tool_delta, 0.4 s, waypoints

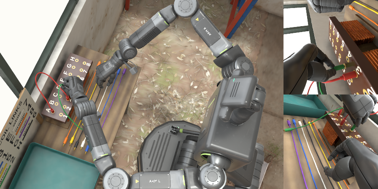R -23 1413 554, -3 97 -25, -90 -14 -42, 8, tips 15 31 124, 16 63 126, 6 44 74, -10 40 66, -22 39 60. L -199 1343 514, -76 60 24, -29 1 -96, 0, tips 14 -40 125, 16 -56 127, 7 -45 63, -10 -43 56, -22 -42 51. Base. Camera 1509, 10 94 34, 99 -10 0

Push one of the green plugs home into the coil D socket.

R499501500500500501501t500501500i500500500m500500500r500501499l500501499 L511503509499501500500t502488496i502515495m500500500r500500501l501500500 B500500500
